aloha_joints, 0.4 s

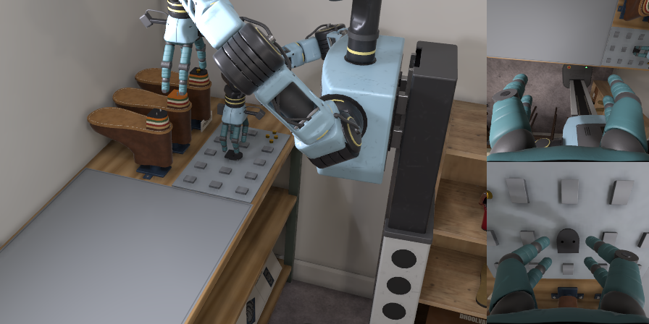R joints 42 67 -62 107 -113 78 131, 419 -318 54, 0 0 -100, 5 100 0, 51, tips 19 -34 131, 19 33 131, -19 34 131, -19 -34 131. L joints 149 33 -116 93 -42 99 -37, 404 138 485, 0 0 -100, 0 -100 0, 112, tips 19 66 131, 19 -66 131, -19 -66 131, -19 66 131. Torso joints 714. Base. Camera -43 1357 1088, 21 -82 -54, -97 -26 2
[2.606, 0.575, -2.026, 1.632, -0.738, 1.723, -0.652, 1.00, 0.019, 0.066, 0.131, 0.019, -0.066, 0.131, -0.019, -0.066, 0.131, -0.019, 0.066, 0.131, 0.725, 1.167, -1.087, 1.872, -1.966, 1.365, 2.289, 0.45, 0.019, -0.034, 0.131, 0.019, 0.033, 0.131, -0.019, 0.034, 0.131, -0.019, -0.034, 0.131, 0.714, 0.000, 0.000, 0.000]

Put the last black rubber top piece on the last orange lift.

[2.606, 0.575, -2.026, 1.631, -0.737, 1.724, -0.652, 1.00, 0.019, 0.066, 0.131, 0.019, -0.066, 0.131, -0.019, -0.066, 0.131, -0.019, 0.066, 0.131, 0.724, 1.131, -1.157, 1.807, -1.998, 1.293, 2.284, 0.46, 0.019, -0.034, 0.131, 0.019, 0.033, 0.131, -0.019, 0.034, 0.131, -0.019, -0.034, 0.131, 0.713, 0.000, 0.000, 0.000]
